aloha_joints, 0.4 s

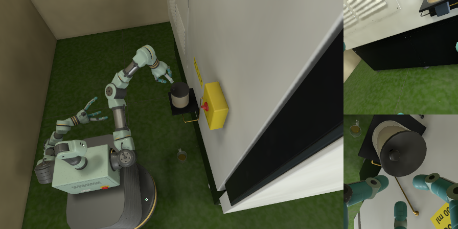R joints 114 -5 57 75 23 129 140, 430 -518 1017, 0 -42 -91, -1 -91 42, 37, tips 0 -26 146, 23 13 147, -23 13 147. L joints 46 24 -35 140 73 -80 135, 431 -42 834, 45 -87 -22, -89 -46 1, 142, tips 0 82 147, 71 -41 147, -71 -41 147. Torso joints 72. Camera -369 -455 1937, 52 -4 -86, -17 -98 -6
[0.811, 0.413, -0.617, 2.451, 1.280, -1.403, 2.351, 1.00, 0.000, 0.082, 0.147, 0.071, -0.041, 0.147, -0.071, -0.041, 0.147, 1.981, -0.090, 1.003, 1.305, 0.399, 2.248, 2.445, 0.26, 0.000, -0.026, 0.146, 0.023, 0.013, 0.147, -0.023, 0.013, 0.147, 0.072]

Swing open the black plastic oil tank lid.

[0.820, 0.413, -0.620, 2.449, 1.282, -1.405, 2.359, 1.00, 0.000, 0.082, 0.147, 0.071, -0.041, 0.147, -0.071, -0.041, 0.147, 1.985, -0.090, 1.005, 1.299, 0.395, 2.249, 2.449, 0.26, 0.000, -0.027, 0.146, 0.023, 0.013, 0.147, -0.023, 0.013, 0.147, 0.032]
